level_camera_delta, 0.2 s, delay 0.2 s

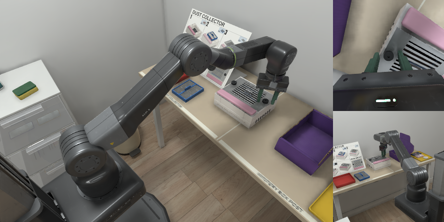R 379 671 686, 0 100 0, -94 0 33, 45. Camera 765, -5 72 70, 100 7 0

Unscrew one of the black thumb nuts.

R500500500500500500463
